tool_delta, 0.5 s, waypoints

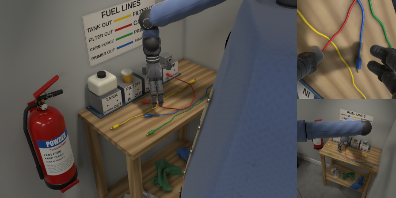R 0 848 1218, 3 99 -16, 14 -16 -98, 79, tips 0 -52 177, 15 50 178, -15 50 178. Base. Camera 919, -2 57 82, 100 4 0

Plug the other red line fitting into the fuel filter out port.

R465463471517500505499t500501500i500500500m500499500 B500500500
